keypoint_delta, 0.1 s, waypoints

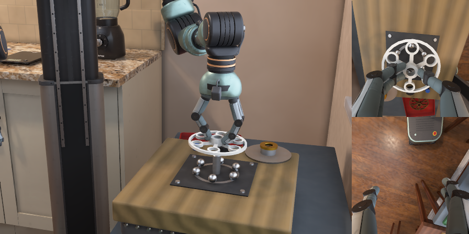R -444 355 865, 0 100 0, 99 0 17, 126, tips 0 -75 146, 12 74 147, -12 74 147. L 97 365 927, 0 100 0, -97 0 26, 22, tips 0 23 145, 12 -16 146, -12 -17 146. Base. Camera 561, 0 33 94, 100 -1 0

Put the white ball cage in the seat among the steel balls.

R500500500500500499500500500 L500503500515500497486500504t500485494i500511496m500512496 B500501500
